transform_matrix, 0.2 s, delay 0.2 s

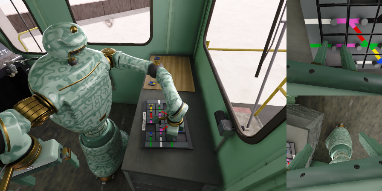R 363 -340 251, 0 1 -100, -64 -77 -1, 110. L 599 47 37, 0 -1 -100, -20 98 -1, 30. Base. Camera 667 -315 662, -38 62 -69, 88 48 -5
right matrix: 0.769 -0.639 -0.003 0.363 -0.639 -0.769 0.010 -0.340 -0.009 -0.006 -1.000 0.251; gripper: 0.110
left matrix: -0.980 -0.201 0.000 0.599 -0.201 0.980 -0.007 0.047 0.001 -0.007 -1.000 0.037; gripper: 0.030
base: 0.000 0.000 0.000

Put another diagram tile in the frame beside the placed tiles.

left matrix: -0.975 -0.223 0.001 0.592 -0.223 0.975 -0.007 0.059 0.001 -0.007 -1.000 0.059
